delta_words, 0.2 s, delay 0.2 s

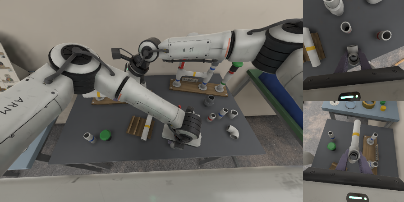R -157 395 317, -60 80 -3, -4 1 100, 33. L 109 549 152, 3 99 10, 96 0 -26, 33. Base. Head -2 54. Camera 572, 0 81 58, 100 0 0

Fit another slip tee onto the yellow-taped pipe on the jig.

R right 0 tipaway 0 close 10 L left 25 up 31 away 1 cw 4 close 10 B500500500
